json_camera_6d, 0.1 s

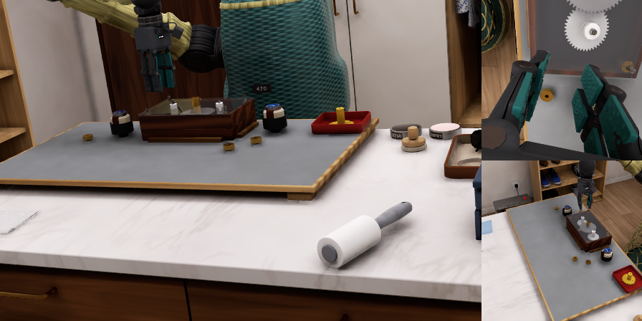R -206 -199 2054, 13 95 28, -60 30 -74, 38. Camera 540, -13 -95 -29
{"arm": {"position": [-0.206, -0.199, 2.054], "rotation": [0.792, 0.077, -0.606, -0.598, 0.302, -0.743], "gripper": 0.038}}

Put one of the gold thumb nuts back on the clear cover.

{"arm": {"position": [-0.239, -0.187, 2.088], "rotation": [0.941, -0.019, -0.338, -0.315, 0.316, -0.895], "gripper": 0.038}}
